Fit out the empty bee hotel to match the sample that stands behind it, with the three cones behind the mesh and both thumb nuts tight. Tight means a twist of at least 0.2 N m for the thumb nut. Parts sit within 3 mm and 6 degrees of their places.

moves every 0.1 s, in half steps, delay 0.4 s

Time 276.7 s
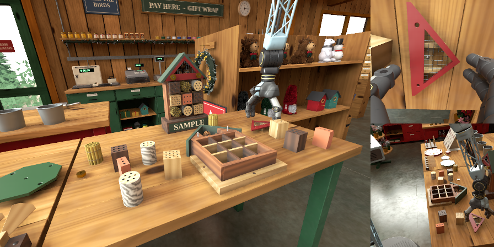C519 R598569452500600502462498592116t500429676i530568678m500569678r470624657e597393402

R501502498t500504500i500494500m500495500
Rt500504500i500494500m500495500
Rt500504500i500495500m500495500
Rt500504500i500495500m500495500
Rt500504500i500495500m500495500
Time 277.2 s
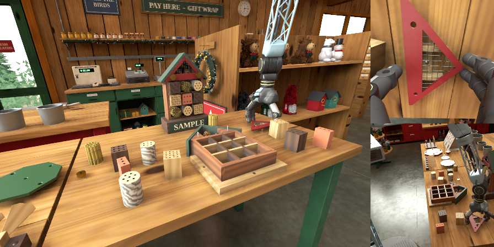C519 R598574452500600502462498592106t500432676i530561678m500562678r470624657e597399403

Rt500505500i500495500m500495500
Rt500505500i500495500m500495500
Rt500501500i500499500m500499500
Rt500508501i500494500m500495500r500498502
R500490500t500516500i500488499m500489499r500494505
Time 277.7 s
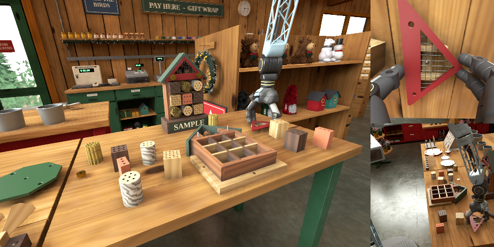C519 R598574452500600502462498592094t500437676i530554678m500555678r470624657e597399403

R500470500t500523499i500483499m500484499r500493506
R500440500t500521499r500492506
R500410500t500522498i500481498m500483498r500492506
R487402490r500492506
R461410478r500492505
R430438459r500492505
R406470445r500492505
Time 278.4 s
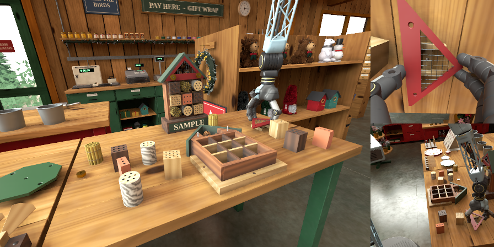C519 R598571452500600502462498592088t500440676i530552678m500552678r470619662e597394403

R394496436r500492505
R390504435
R390504437
R390502435
R391504433498500499500e407496452
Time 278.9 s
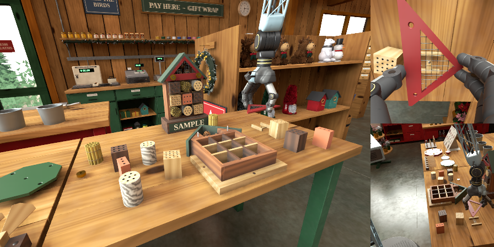C519 R589551447499600503462497592088t500441676i530552678m500552678r470606671e589375396

R390504435e408502451
R390504435e409504447
R392504436500502500500e414504445
R396502437e420504442
R404504443e429506446
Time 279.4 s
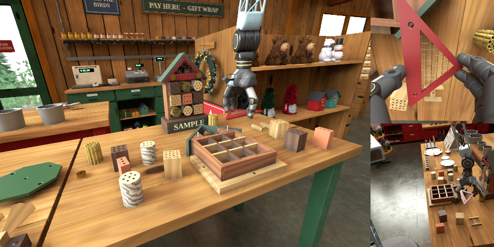C519 R562551431500600502462498592088t500441676i530552678m500552678r470600675e567374387

R426510458e445512459
R458522475e469522481
R483526489e488522497
Re499514504
hold
